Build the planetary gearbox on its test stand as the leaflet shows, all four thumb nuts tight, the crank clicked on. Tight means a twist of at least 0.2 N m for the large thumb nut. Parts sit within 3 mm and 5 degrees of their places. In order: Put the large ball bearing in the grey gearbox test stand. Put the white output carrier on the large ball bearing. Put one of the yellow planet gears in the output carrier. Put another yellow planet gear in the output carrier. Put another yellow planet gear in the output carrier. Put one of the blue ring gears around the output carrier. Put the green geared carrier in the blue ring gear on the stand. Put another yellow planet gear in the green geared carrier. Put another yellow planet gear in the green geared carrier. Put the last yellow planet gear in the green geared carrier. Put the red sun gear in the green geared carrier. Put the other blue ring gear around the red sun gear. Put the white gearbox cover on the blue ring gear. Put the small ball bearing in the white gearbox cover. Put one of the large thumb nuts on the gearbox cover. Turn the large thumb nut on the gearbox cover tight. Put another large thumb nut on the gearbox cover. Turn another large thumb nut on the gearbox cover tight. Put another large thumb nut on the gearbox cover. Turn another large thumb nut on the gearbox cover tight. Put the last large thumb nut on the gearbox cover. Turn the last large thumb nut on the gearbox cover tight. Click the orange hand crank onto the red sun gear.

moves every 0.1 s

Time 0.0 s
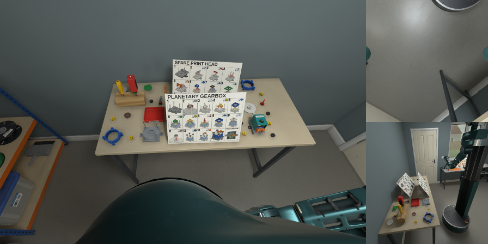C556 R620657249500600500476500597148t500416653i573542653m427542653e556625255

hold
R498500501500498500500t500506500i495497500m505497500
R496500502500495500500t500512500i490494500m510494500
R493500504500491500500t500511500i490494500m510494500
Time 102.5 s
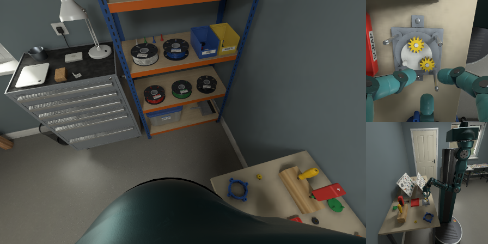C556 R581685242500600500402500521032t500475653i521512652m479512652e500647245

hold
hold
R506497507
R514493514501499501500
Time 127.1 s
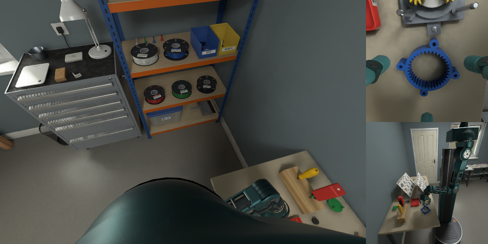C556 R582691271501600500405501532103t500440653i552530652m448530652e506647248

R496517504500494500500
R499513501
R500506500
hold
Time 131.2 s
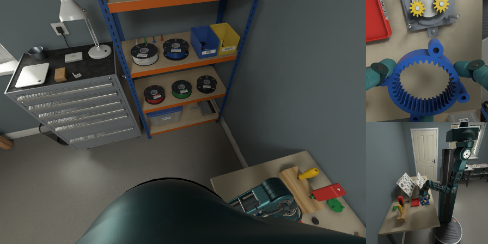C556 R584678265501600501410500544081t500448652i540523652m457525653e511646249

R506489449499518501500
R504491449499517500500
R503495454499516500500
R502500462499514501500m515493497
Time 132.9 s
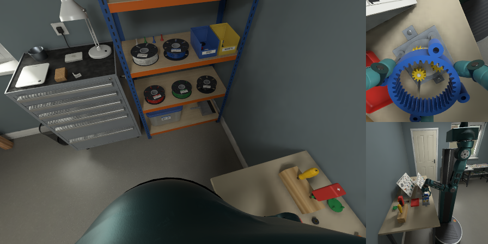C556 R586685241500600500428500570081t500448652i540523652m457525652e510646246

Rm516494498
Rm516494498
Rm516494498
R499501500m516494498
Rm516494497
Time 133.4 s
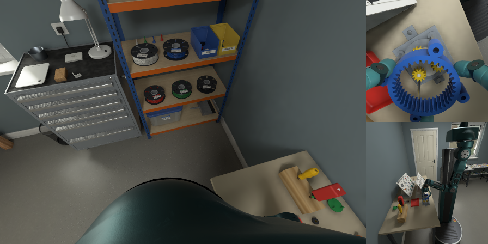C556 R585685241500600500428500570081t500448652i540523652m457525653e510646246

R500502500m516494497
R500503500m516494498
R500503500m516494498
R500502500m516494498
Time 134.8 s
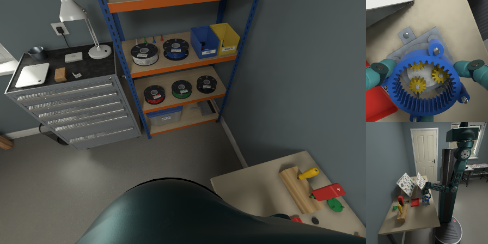C556 R585694241500600500428500570081t500449652i540523652m457525653e508647246

R500509500i485493497m517495497
R500507500i485493497m517495498
R499507500i485493497m516495498
R500509500i485493497m516495498
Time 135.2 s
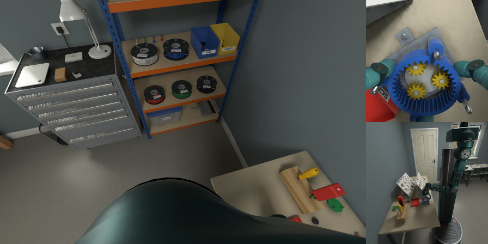C556 R585698241500600500428500570081t500449652i539523652m457525653e507647245

R500511500i485493497m517495497
R500510500t500511499i485493497m517495497
R500508500i485493497m517495498
R500504500i485493497m517495498
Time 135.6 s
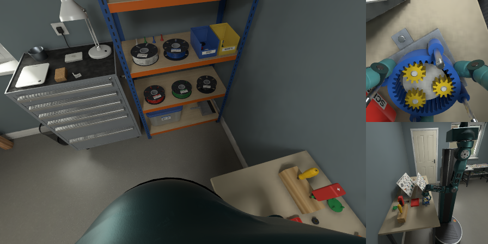C556 R585702241500600500428500570081t500448652i539523652m457525653e507647245

Ri485493497m516495498
Ri485493497m517495498
Ri485493497m517495498
R500500500t500509499i489494498m513496498
Rt500503500i496498500m504499500
Rt500499500i501500500m499500500
Rt500499500i501501500m499501500
Rt500498500i501501500m499501500
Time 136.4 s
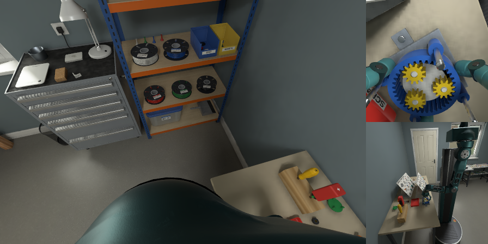C556 R585703241500600500428500570084t500447652i541524652m456526653e507647245

Rt500498500i502501500m498501500
Rt500494500i506504500m495503500
Rt500493500i510506500m494504500
Rt500496500
Ri505503500
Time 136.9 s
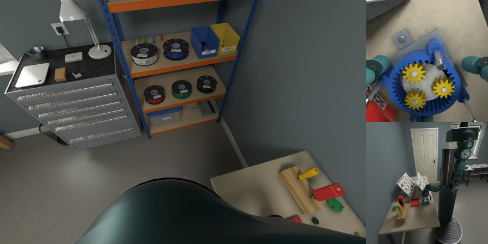C556 R585703241500600500428500570100t500440652i550529653m450529653e507647245

R500499500t500501500
R500493500
R500486500
R500478500
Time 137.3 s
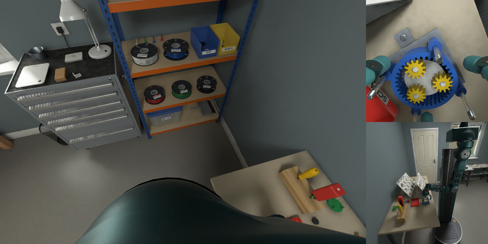C556 R585700241500600500428500570102t500441652i551529653m449530653e507647245

R500472500
R500468500
R500468500
R499479500
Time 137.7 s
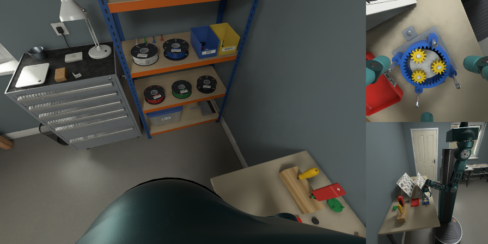C556 R585687241500600500428501570102t500441652i551529653m449530653e509647246

R500492500
hold
hold
R500491500t500503500i498499500m502499500
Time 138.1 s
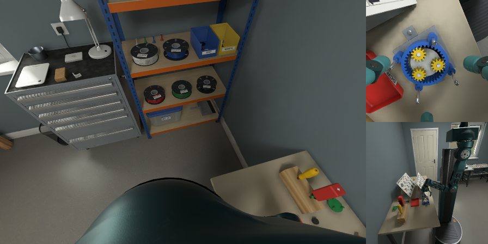C556 R585685241500600500428500570102t500441652i551529653m449530653e510646246

R500480501t500509500i493496500m507496500
R500468501500499500500t500512500i490494500m510494500
R500461500500498500500i490494500m510494500
R501455500500498500500t500510500i490494500m510494500
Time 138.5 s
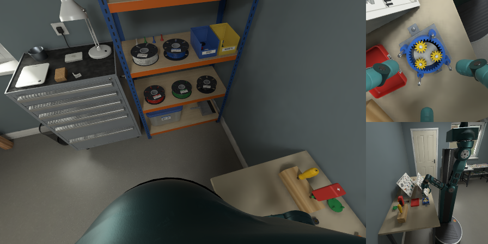C556 R585671241501600500427501568079t500453652i541524653m459524653e514646246

R501454500t500502500i496498500m504498500
R500457500500499500500t500507499i492495498m508495498
R499463500500498500500t500503500i498499500m502499500
R499473500t500504499i495497499m505497499
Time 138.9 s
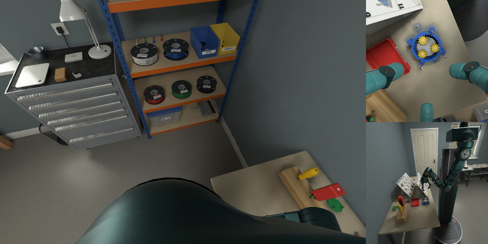C556 R585654241502600500426501567065t500459652i535520652m465520652e524643247

R500481499499499500500t500500501i501501501m499500501
R500490499
R500496500500500500500
hold
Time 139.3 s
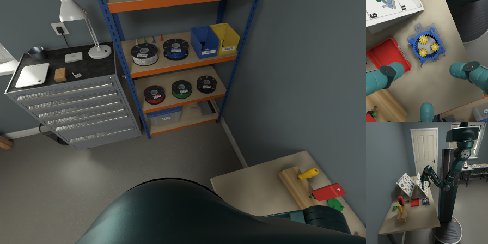C556 R585650241502600499425502567065t500459653i535520652m465520653e528642248

hold
hold
B495500494
B488500483
B478501469
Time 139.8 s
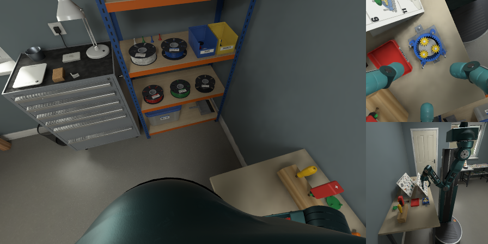C556 R586650240502600499425502567066t500459653i536521653m465520653e529642246

B469501457
R501501495 B461502448
B455502439
B450503431
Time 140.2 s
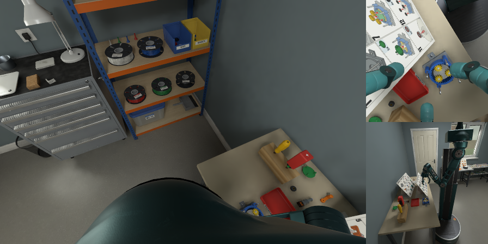C556 R585650240501600499425502567066t500459653i536521653m465520653e527642248

R499499499 B445504425
B443504421
B442504421
B442504421
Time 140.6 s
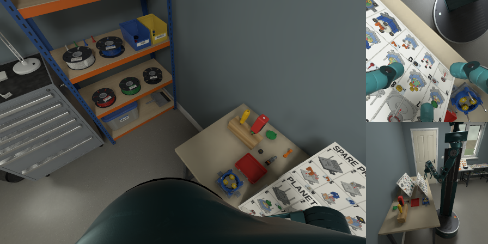C556 R585650240501600499425502567066t500459653i536521653m465520653e528642248

B444504423
B447504428
B452503436
B458503445
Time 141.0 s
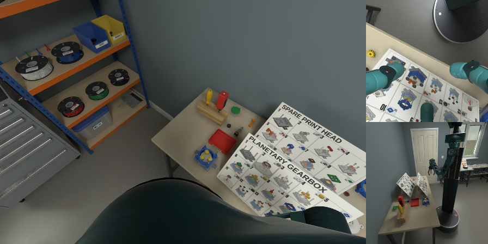C556 R585650241501600500425501567066t500459653i536521653m465520653e528642248

B466502454
B474502465
R499500503 B483501478
B492501490
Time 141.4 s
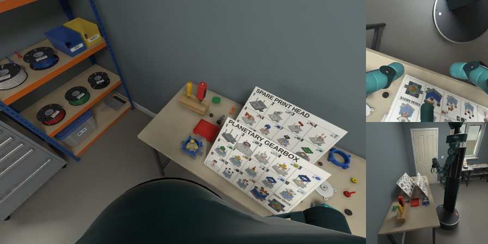C555 R585650241501600500425501567066t500459653i536521653m465520653e528642249

R498500504
hold
hold
hold
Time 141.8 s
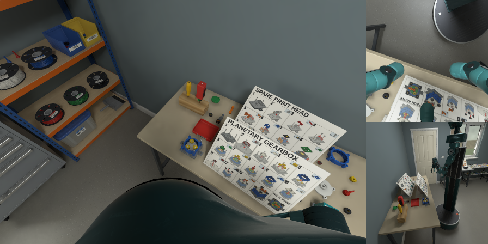C556 R585650240502600499425502567066t500459653i536521653m465520653e528642247

R501500498
hold
hold
hold
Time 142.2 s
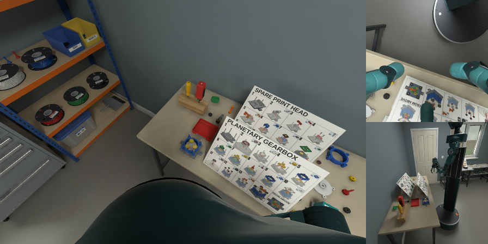C556 R585650241502600499425502567066t500459653i536521653m465520653e528642248

hold
B503500496
B510500488
B518500475
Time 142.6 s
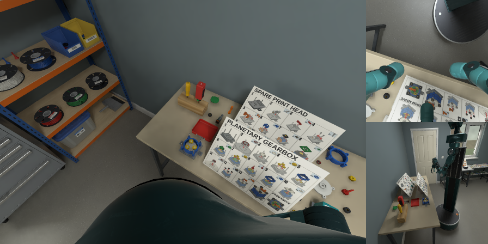C555 R585650241502600500425501567066t500459653i536521653m465520653e528642249

B526499462
B534498449
R500500502 B541497440
B547497433
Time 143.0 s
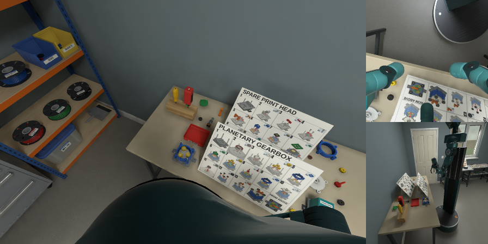C556 R585650241502600499425502567066t500459653i536521653m465520653e528642250

B552496427
B556495421
R500500501 B560494417
B562494417
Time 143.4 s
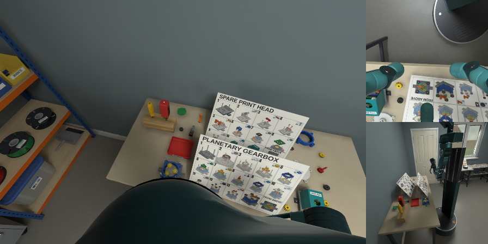C556 R585650240502600499425502567066t500459653i536521653m465520653e528642248

B562494418
B562494419
B560495422
B557495427
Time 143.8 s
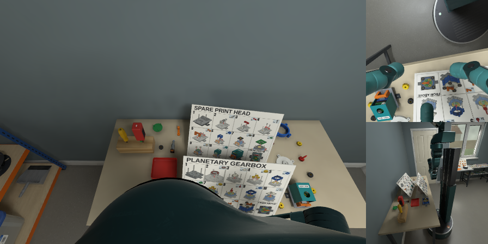C556 R585650240502600499425502567066t500459653i536521653m465520653e528642247

B553495431
B548496438
B542497448
B535497457
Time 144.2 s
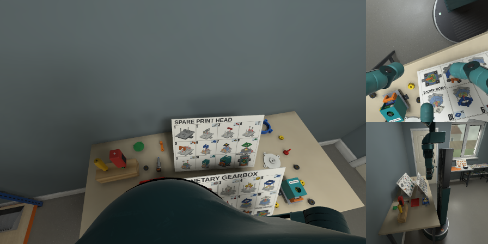C556 R585650240502600499425502567066t500459653i536521653m465520653e528642247

R501500499 B528498465
B520498476
B511499487
R500500499
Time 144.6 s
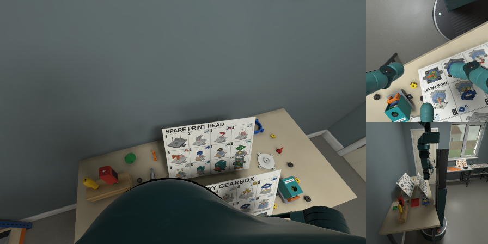C556 R585650240502600499425502567066t500459653i536521653m465520653e528642247

hold
hold
hold
hold
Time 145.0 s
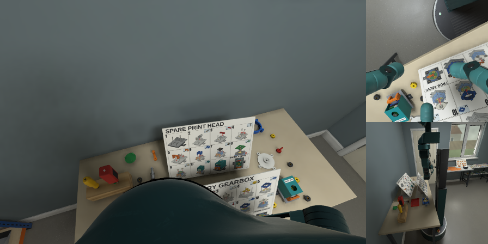C556 R585650241502600499425502567066t500459653i536521653m465520653e528642248

hold
hold
hold
R500498507501498499500 B500500500
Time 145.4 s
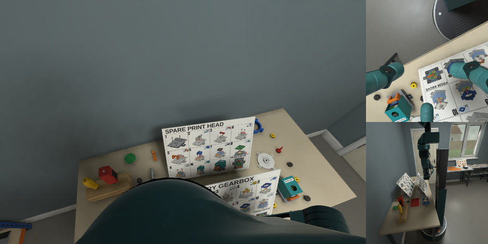C556 R585650241502600499425502567066t500459653i536521653m465520653e528642248

R499496518503495497500
R499492530505492495500
R499489538506489494500
R499487545508487493500
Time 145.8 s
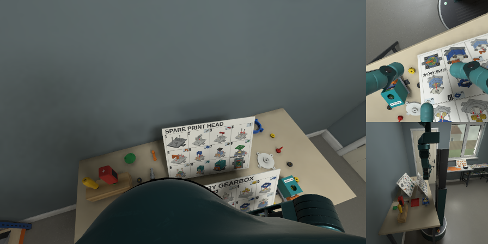C556 R585647252507600506419503558066t500459653i536521653m465520653e527642251

R498485549509486492500
R496483551510486492500
R494482552511485493500
R492481552511485494500
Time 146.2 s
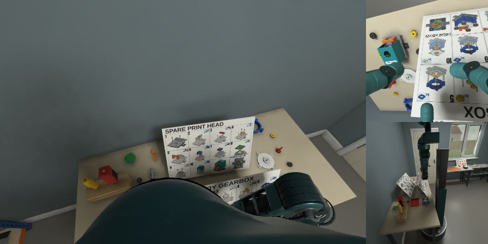C556 R584640274516596521409506541066t500459653i536521653m465520653e527642256

R490481551511485495500
R486482551511485496500
R482485549511485498500
R477493548511486499500
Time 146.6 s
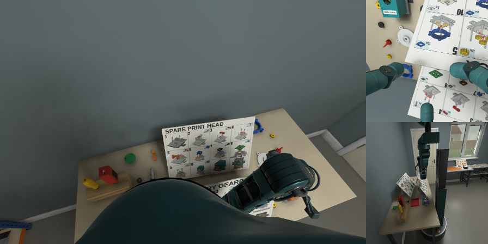C556 R579633293516592537403507524066t500459653i536521653m465520653e527641262

R472503546511486500500
R466515540510487500500
R463522534508489499500
R459526527506490500500
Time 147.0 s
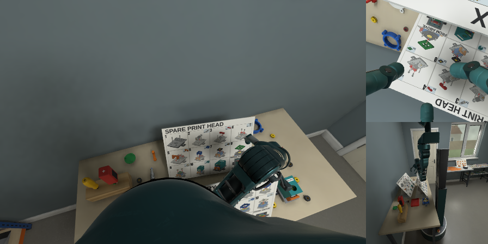C556 R564637313507585552400506504066t500459653i536521653m465520653e516644259

R455526522503491500500
R453525517500493499500
R451523514497494497500
R448520511496494496500
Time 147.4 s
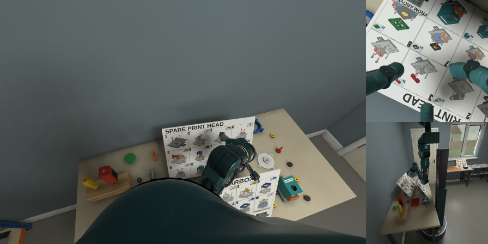C556 R545647321503585553401508493066t500459653i536521653m465520653e502647249

R446516508495494497500
R445512504496493497500
R444510502497493498500
R444509499498493498500
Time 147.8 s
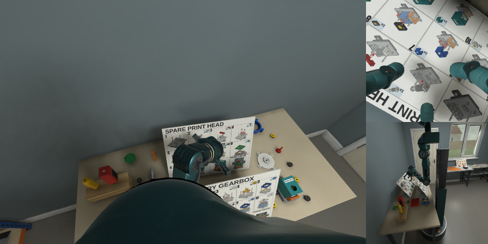C556 R522653323503588548402513483066t500459653i536521653m465520653e499647242

R444508496499493499500
R444507494500492499500
R443506494500492499500
R443508494500492499500
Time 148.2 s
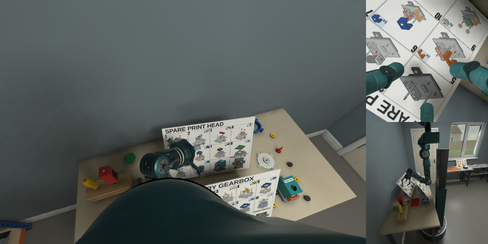C556 R498656321501588548405516474066t500459653i536521653m465520653e502647239

R444510495500493499500
R444513495500494500500
R445515496500495500500
R446518501499497499500
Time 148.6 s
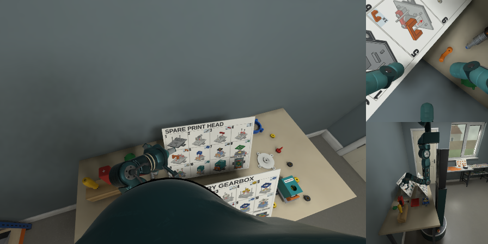C556 R478660319499587549408518467066t500459653i536521653m465520653e500647244

R447520508498499499500
R450521516495501499500
R453523522492501500500
R456525525489502501500
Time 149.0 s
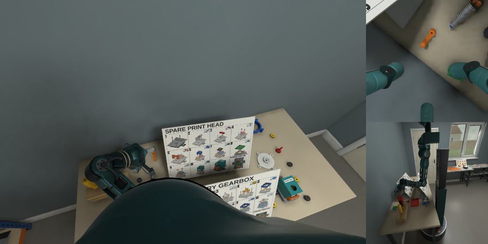C556 R454670324502590544408519465066t500459653i536521653m465520653e486645255

R458526525487503503500
R464525524485505504500
R471525521484506505500
R477525516483508505500
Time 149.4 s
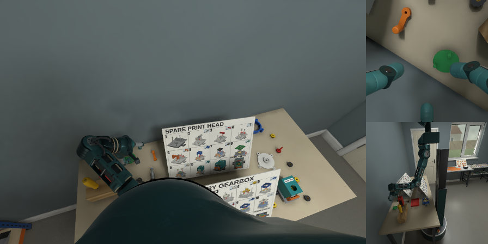C556 R440680332501596528406510468066t500459653i536521653m465520653e470638270

R481525510484510504500
R485522504486512503500
R489521500488511502500
R494519498492508501500
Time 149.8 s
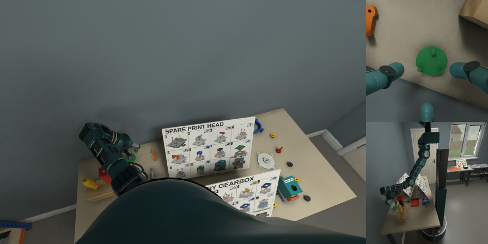C556 R432690335499600506402500482066t500459653i536521653m465520653e461628283

R498518499496504501500
R500511499
hold
hold
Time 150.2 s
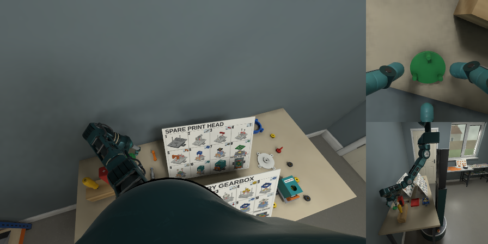C556 R431696335498600501401498487066t500459653i536521653m465520653e460625285

hold
R499510499
R499519498500501500500
R500522498
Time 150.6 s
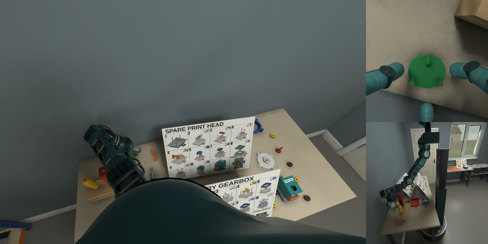C556 R431700334498600500401498488066t500459653i536521653m465520653e459624286

R500519500
R500515500
R500510500
R500505500
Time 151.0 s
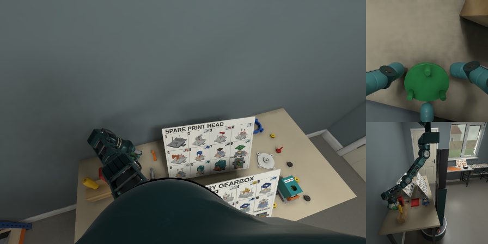C556 R431707334498600501401498488066t500459653i536521653m465520653e456621289

hold
hold
hold
Rt500506500i496497500m505497500
hold
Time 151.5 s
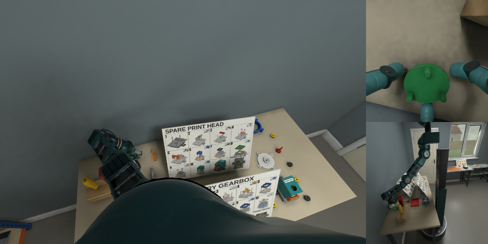C556 R431707334498600501401498488064t500460653i535520653m465520653e456620289

Rt500506500i496497500
Rt500506500i496497500m505497500
Rt500501500i496497500m501500500
Rt500503499i498499499m503498499
Rt500506498i494496498m507496498
Rt500510497i490494497m512493496
Rt500510497i488493497m513493496
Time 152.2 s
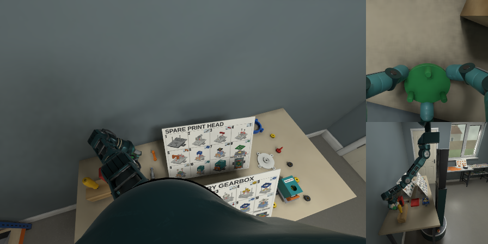C556 R431707334498600501401498488054t500465653i531518652m469518653e456620289

Ri489494496
hold
hold
R500489500
R500478500
